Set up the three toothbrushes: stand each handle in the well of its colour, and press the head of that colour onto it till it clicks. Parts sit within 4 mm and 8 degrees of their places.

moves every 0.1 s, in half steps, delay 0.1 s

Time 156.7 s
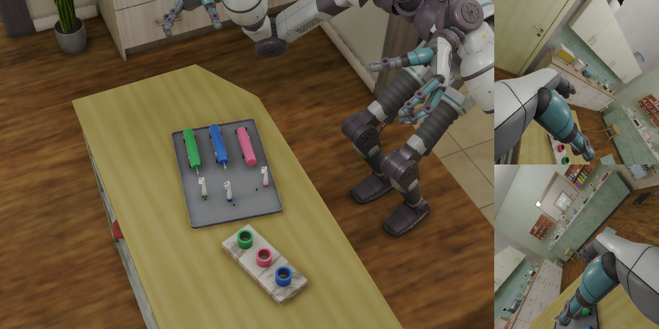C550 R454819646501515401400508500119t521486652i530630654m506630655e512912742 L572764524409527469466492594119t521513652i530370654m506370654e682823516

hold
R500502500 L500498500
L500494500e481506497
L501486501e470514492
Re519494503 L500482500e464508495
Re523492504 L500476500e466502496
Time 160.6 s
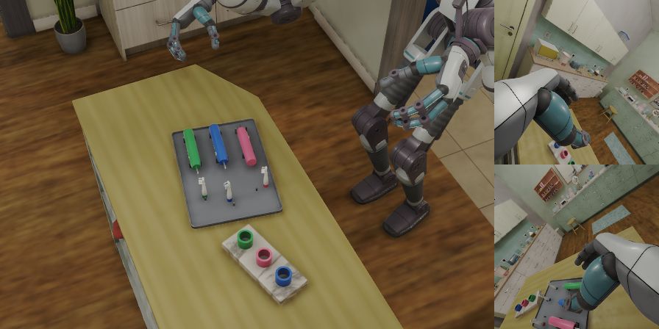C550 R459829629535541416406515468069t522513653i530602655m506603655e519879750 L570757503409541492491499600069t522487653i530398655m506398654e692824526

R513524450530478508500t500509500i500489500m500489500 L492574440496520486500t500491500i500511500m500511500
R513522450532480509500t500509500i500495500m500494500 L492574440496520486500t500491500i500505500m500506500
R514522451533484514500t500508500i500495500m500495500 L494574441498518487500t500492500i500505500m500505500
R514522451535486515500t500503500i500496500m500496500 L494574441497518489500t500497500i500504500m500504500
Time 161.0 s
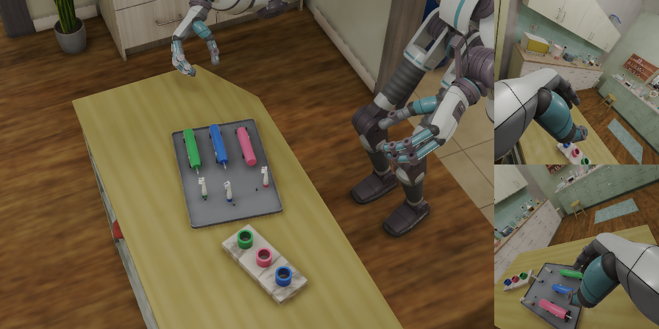C550 R462835619544560433411518458046t522524653i530591655m506591655e507869744 L569773491413550503505502600046t522476653i530409655m506409654e696831530

R516522452534488516500t500503500 L494574441497520489500t500497500
R516520452532492518500t500504499i500496499 L492574440498520487500t500496499i500504499
R514520454534494519500t499500500i500499500 L491574441498518487500t499500500i500501500
R514520454534496519500t500501500 L491574441496518486500t500499500
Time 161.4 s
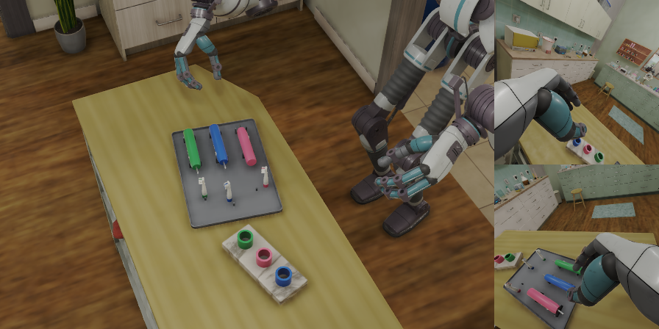C550 R465840610540578453412518455037t522529653i530586654m506588654e498861734 L567788479419557514519502598038t522471653i530414654m506413654e697835532

R516520455532498521500t500499500i500501500 L491574441495520488500t500501500i500499500
R519522455533500524500 L491574441497520489500
R519522455533502524500 L491576444498518487500
R516522455530504524500 L491572441496518486500
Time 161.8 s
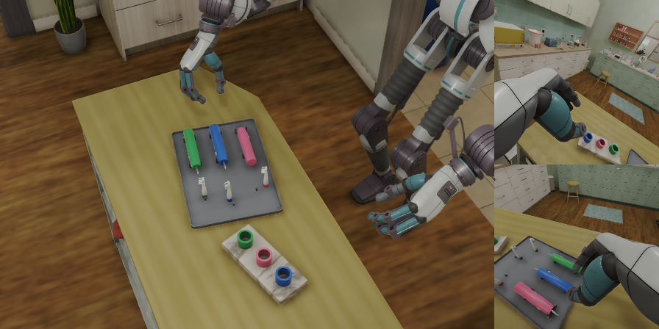C550 R468846602528592473410515458038t521528653i530587654m506588654e493854721 L566804468427564524533502594038t521472653i530413654m506413654e694835531

R516520458530506524500 L491572441495520488500
R517522459528506525500 L490570445497518489500
R519522458528508525500 L491566450497516489500
R517522459527510527500 L493550459497512492500
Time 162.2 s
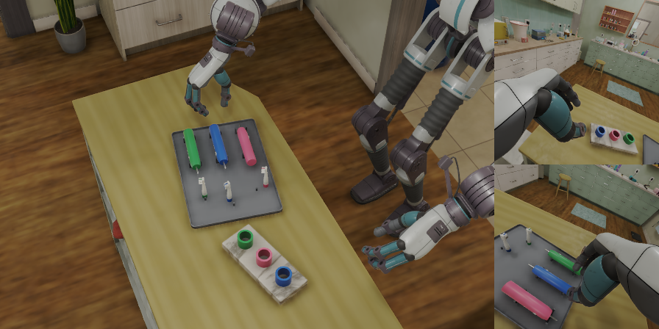C550 R470850594511599493407508464038t521528653i530587654m506588654e490849707 L564819457437571532546501589039t521472653i530413654m506413654e687836529

R517520459527510527500 L495534472498508493500
R516522461527510527500 L498518487498504496500
R516524461526510525500e504472429
R515530465524510524500e501468439 L500500500
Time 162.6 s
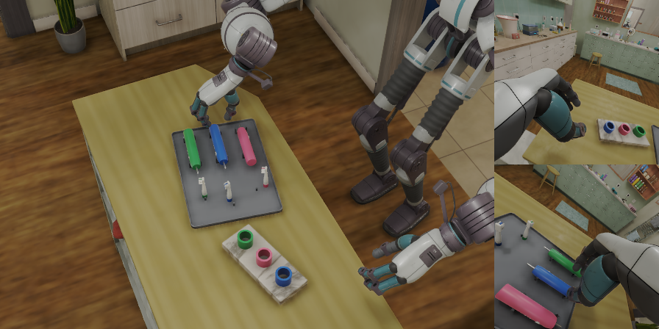C550 R473855587493599512404497472038t521528653i530587654m506588654e491844693 L564826452442574534551500586039t521472653i530413654m506413654e683836528

R514538469520508520500e490452454
R509542481512506513500e490462475
R501534493e495484493
R500522500
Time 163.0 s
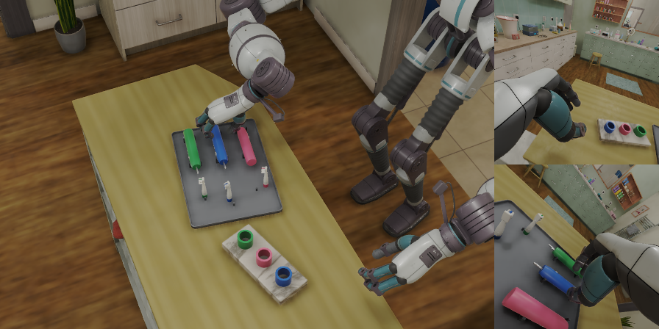C550 R474862582482595524404487477038t521528653i530587654m506588654e490837686 L564826452442574534551500586039t521472653i530413654m506413654e683835528

hold
R500498500500500500500
hold
R500500500
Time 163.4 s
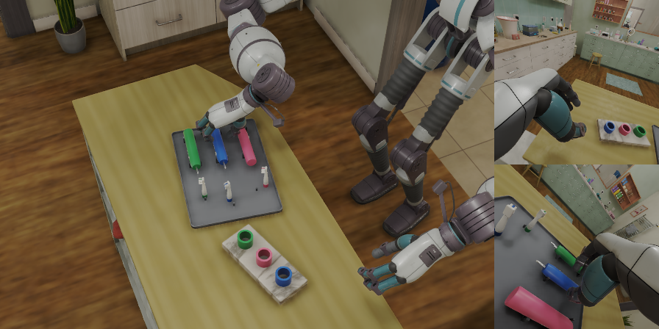C550 R474864582482595524404488477038t521528653i530587654m506588654e490838686 L564825452442574534551500586039t521472653i530413654m506413654e683836528

R497510500
R496522499
R494536500
R496540499
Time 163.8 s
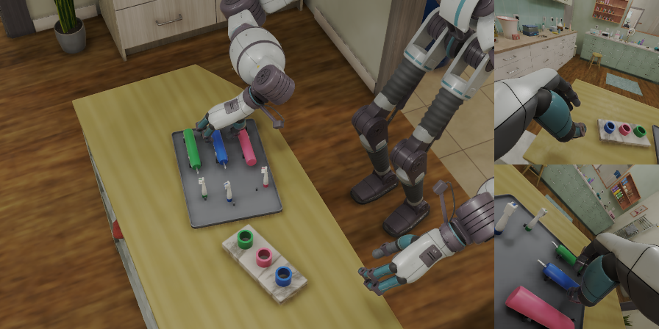C550 R474867582482595524404488477038t521528653i530587654m506588654e490840687 L564825452442574534551500586039t521472653i530413654m506413654e683836528

R496540499
R496532499
R497522500
hold
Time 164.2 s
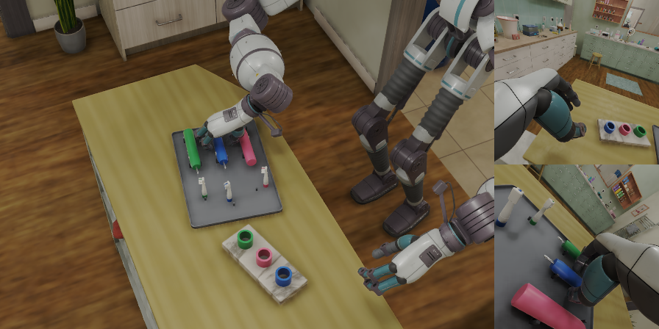C550 R473874582482595524404488477038t521528653i530587654m506588654e492843688 L564826452442574534551500586039t521472653i530413654m506413654e683836528

hold
Rt500501500m500499500
Rt500504500i500496500m500495500
hold
Rt500504500i500496500m500495500
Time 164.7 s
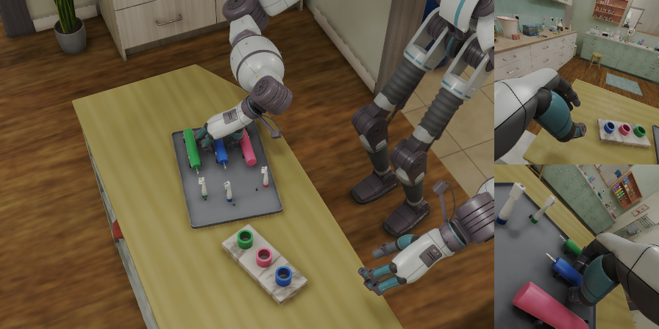C550 R473875582482595524404488477034t521530653i530585654m506585655e492843688 L564825452442574534551500586039t521472653i530413654m506413654e683836528

Rt500504500i500496500m500495500
Ri500496500m500495500
Rt500503500i500496500m500498500
Rt500498500i500496500m500500499
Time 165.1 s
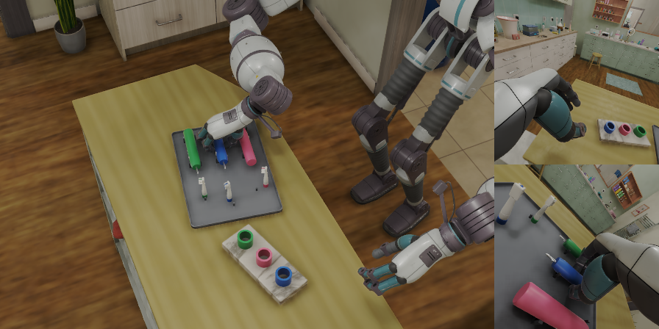C550 R473875582482595524404488477026t522534653i530580654m506580655e492843688 L564825452442574534551500586039t521472653i530413654m506413654e683836528

Rt500501500i500499500m500498499
Rt500507499i500497499m500496499
Rt501514497i500493498m500494499
Rt501515496i500491497m500494498
Rt501515496i500490497m500493498
R500488500
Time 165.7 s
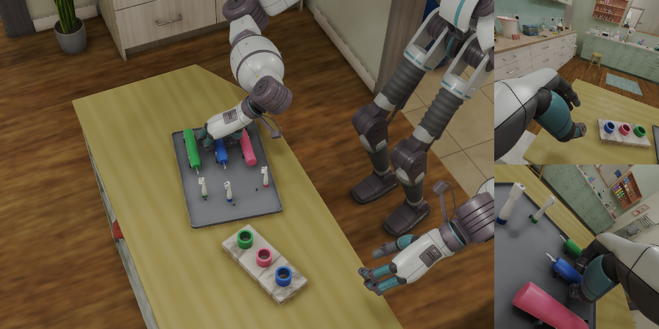C550 R473875582482595524404488477023t522535653i530579654m506579655e492843688 L564826452442574534551500586039t521472653i530413654m506413654e683836528

R500474500e493482496
R501448499496500499500e489474498
R501428496490500496500e487474499
R510420477478500494500e494484495
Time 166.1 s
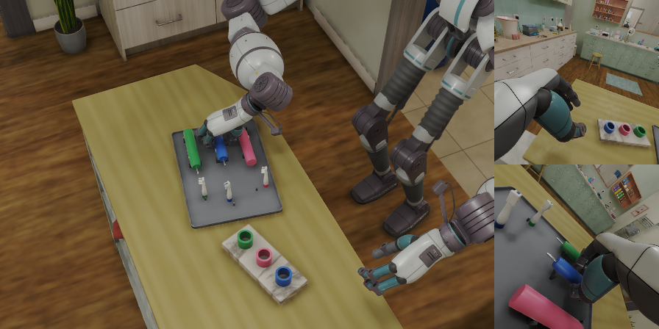C550 R473868582482596523404488477023t522535653i530578654m506579655e490839688 L564826452442574534551500586039t521472653i530413654m506413654e683836528

R520428453468500491500e503496484
R530448430463500491500e515512474
R535470416460500491500e522522466
R538484408460500491500e528530466
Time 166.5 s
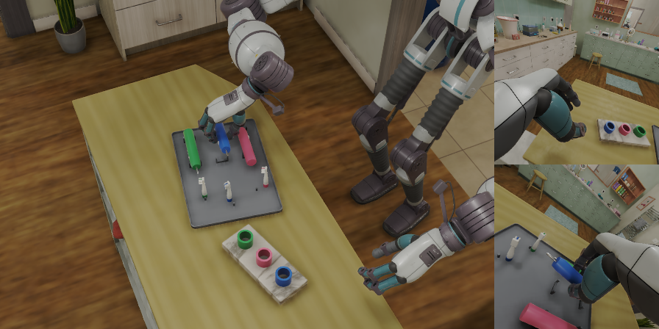C550 R477855571488599501403488479023t522535653i530578654m506579655e492840683 L564825452442574534551500586039t521472653i530413654m506413654e683836528

R537486410458500490500e531530466
R539486411458500490500e532530467
R539488411458498490500e532532467
R538488408460498491500e535534467
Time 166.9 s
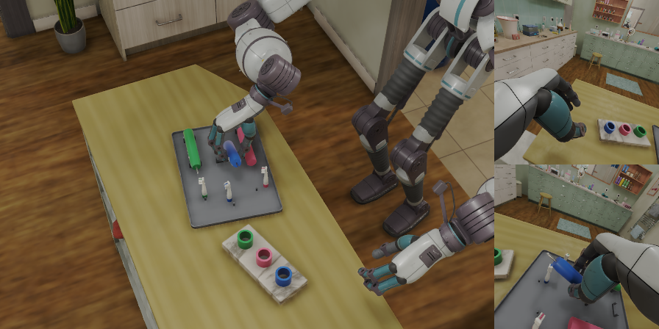C550 R485852551495596473402490483023t522535653i530578654m506579655e498846676 L564825452442574534551500586039t521472653i530413654m506413654e683835528

R538490408460500491500e538534467
R538488408458500490500e540532466
R538488408458500490500e542534468
R538490408458500490500e546534466
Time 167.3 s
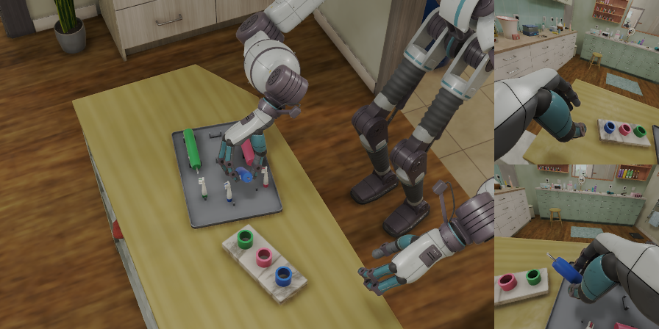C550 R493849531502585448402493484023t522535653i530578654m506579655e506852668 L564826452442574534551500586039t521472653i530413654m506413654e683835528

R540490407457500491500e547534465
R540492407457500491500i500491498m501492497e550532464
R540492407458500490500e556530461
R540492407458500490500e557526460
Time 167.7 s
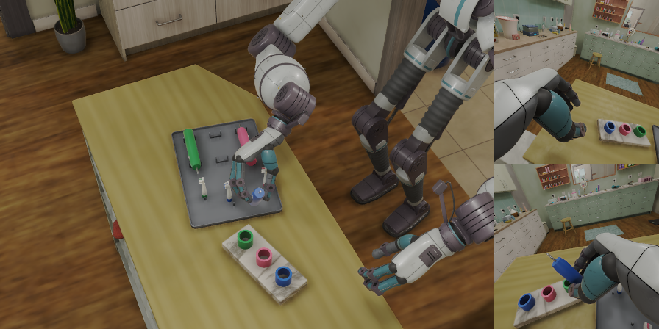C550 R501847511508567426401496486023t522535653i530578654m506579655e516858660 L564826452442574534551500586039t521472653i530413654m506413654e683835528

R540492407458500490500e537506461
R541496405458500490500e516480461
R541498403460500491500e507462456 L500500500
R540506407466500494500e511456448
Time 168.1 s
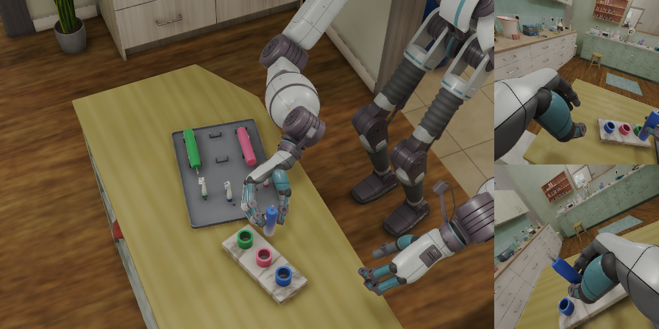C550 R509844491512543411401499486023t522535653i530578655m506579655e521855651 L564825452442574534551500586039t521472653i530413654m506413654e683835528

R536518414473500495500e518458447
R527520436484500497500e514460454
R517520459e505464467
R507512483e498476485
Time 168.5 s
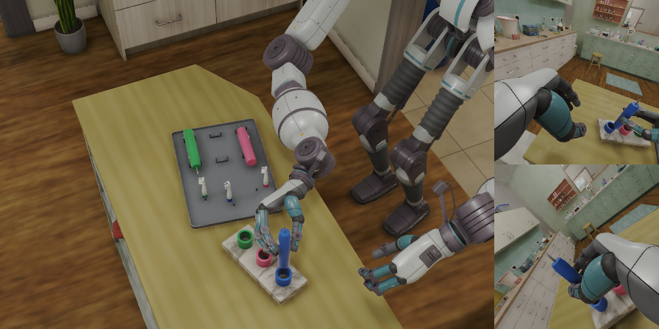C550 R516847475513528405401500486023t522535653i530578655m506579655e524847642 L564826452442574534551500586039t521472653i530413654m506413654e683836528

Re497488495
R500500500
hold
hold
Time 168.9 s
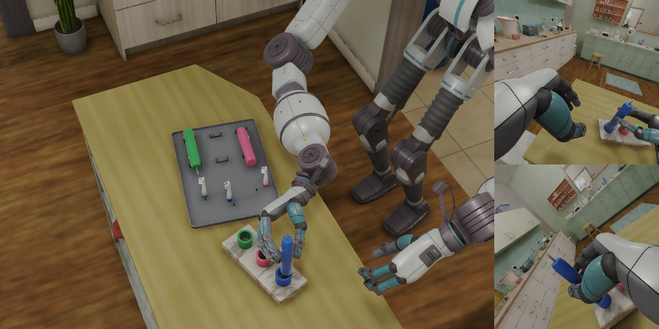C550 R516848474513528405401500487023t522535653i530578655m506579655e524846641 L564826452442574534551500586039t521472653i530413654m506413654e683836528

R497502500
R493506499500500503500e492488501
R493508499e487482499
R496508499500500503500e487482499
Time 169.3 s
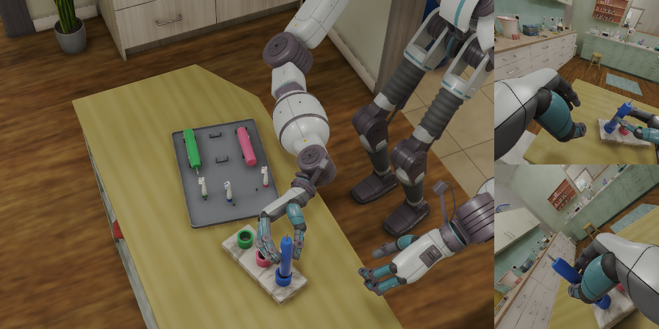C550 R515848474513528405401499487023t522535653i530578655m506579655e523844641 L564826452442574534551500586039t521472653i530413654m506413654e683836528

R497512500e489486501
R497512500e489486501
R499510501e490486499
R501512501e492488501
